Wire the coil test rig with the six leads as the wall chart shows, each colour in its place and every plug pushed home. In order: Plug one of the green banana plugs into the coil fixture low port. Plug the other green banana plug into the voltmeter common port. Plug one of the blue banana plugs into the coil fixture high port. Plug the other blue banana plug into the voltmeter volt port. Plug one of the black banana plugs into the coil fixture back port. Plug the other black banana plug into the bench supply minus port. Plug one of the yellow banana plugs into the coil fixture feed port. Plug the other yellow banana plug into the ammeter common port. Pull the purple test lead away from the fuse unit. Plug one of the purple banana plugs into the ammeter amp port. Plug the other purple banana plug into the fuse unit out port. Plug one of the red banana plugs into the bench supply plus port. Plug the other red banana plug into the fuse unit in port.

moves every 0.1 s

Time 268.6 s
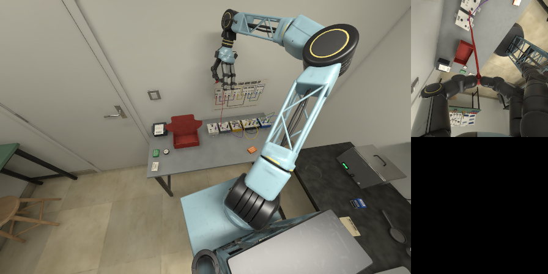C553 R518608445481595475559491420004t500484659i530594677m500511661r470595676e589541363

R501464504
R501464503
R501464503
R502466504
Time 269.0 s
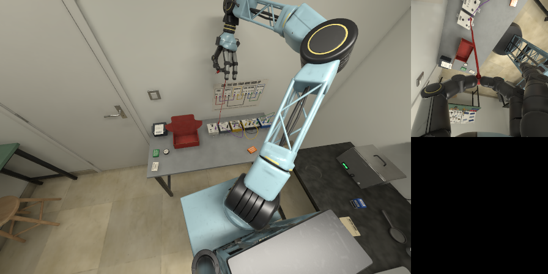C553 R519593446481595475559491420004t500484659i530594677m500511661r470595676e585538362

R501473503
R500481502
R500490501
Rt500515491i500498500m500477485r500498501
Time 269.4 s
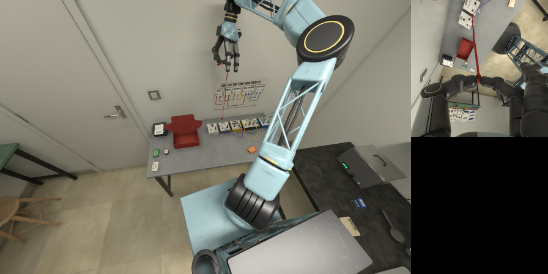C553 R519584447481595475559491420004t500484659i530594677m500511661r470595676e582537363

Rt500511493i500496501m500482489r500495502
Rt500509495m500486492r500496501
Ri500500501r500499500
Ri500502499r500502499
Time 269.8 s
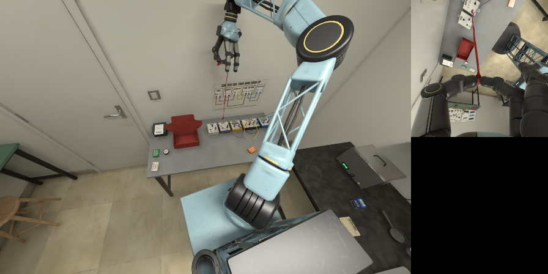C553 R519584447481595475559490420004t500484659i530591678m500511661r470590678e582537363

hold
hold
Rt500509494i500502499m500487492r500502499
hold
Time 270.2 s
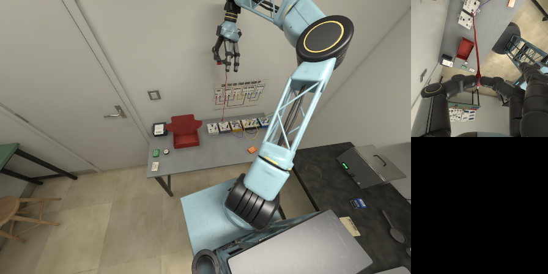C553 R519584447481595475559490420003t500484659i530593677m500510661r470593677e582537363

hold
hold
hold
hold
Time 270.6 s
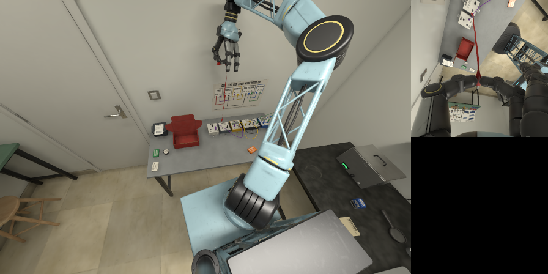C553 R519584447481595475559490420003t500483659i530594676m500510661r470594676e582537363

hold
hold
hold
hold
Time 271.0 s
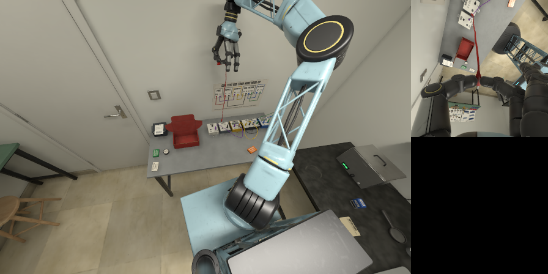C553 R519584447481595475559490420003t500483659i530594676m500510661r470594676e582537363

hold
hold
hold
hold
